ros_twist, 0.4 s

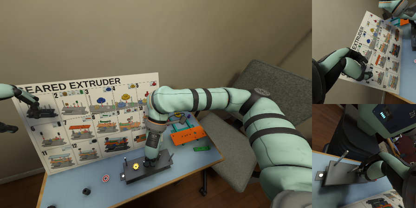R 355 -108 81, -1 0 -100, -80 59 1, 2, tips 12 32 104, 21 50 105, 5 45 105. L 463 160 254, 1 0 -100, -76 65 -1, 28, tips 13 -19 104, 20 -60 106, 5 -60 105. Base. Head -21 29. Camera 236 -33 483, 63 -32 -71, -35 -93 11

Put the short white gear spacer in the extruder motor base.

right_twist: {linear: {x: 0.001, y: -0.001, z: -0.026}, angular: {x: 0.00, y: 0.00, z: 0.00}}
right_gripper: {position: 0.000}
right_thumb: {thumb_x: 0.000, thumb_y: 0.000, thumb_z: 0.000}
right_index: {index_x: 0.000, index_y: 0.000, index_z: 0.000}
right_middle: {middle_x: 0.000, middle_y: 0.000, middle_z: 0.000}
left_twist: {linear: {x: 0.000, y: 0.000, z: 0.000}, angular: {x: 0.00, y: 0.00, z: 0.00}}
left_gripper: {position: 0.028}
left_thumb: {thumb_x: 0.000, thumb_y: 0.000, thumb_z: 0.000}
left_index: {index_x: 0.000, index_y: 0.000, index_z: 0.000}
left_middle: {middle_x: 0.000, middle_y: 0.000, middle_z: 0.000}
cmd_vel: {linear: {x: 0.000, y: 0.000}, angular: {z: 0.000}}
head: {pan: 0.00, tilt: 0.00}
